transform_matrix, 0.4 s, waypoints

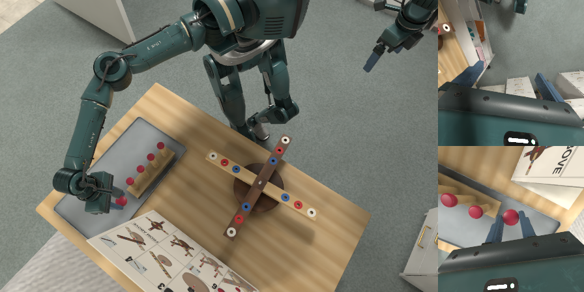R 256 -726 94, 14 20 -97, 85 -53 1, 33. L 398 123 312, 0 0 -100, 0 100 0, 110. Base. Camera 606 -571 965, -34 21 -91, 56 83 -2
right matrix: 0.509 0.849 0.143 0.256 0.825 -0.528 0.202 -0.726 0.247 0.015 -0.969 0.094; gripper: 0.033
left matrix: -1.000 -0.001 0.000 0.398 -0.001 1.000 0.000 0.123 0.000 0.000 -1.000 0.312; gripper: 0.110
base: 0.000 0.000 0.000

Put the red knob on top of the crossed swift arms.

right matrix: 0.485 0.865 0.130 0.289 0.839 -0.502 0.208 -0.657 0.245 0.009 -0.970 0.138; gripper: 0.021
left matrix: -1.000 -0.001 0.000 0.398 -0.001 1.000 -0.001 0.124 0.000 -0.001 -1.000 0.312
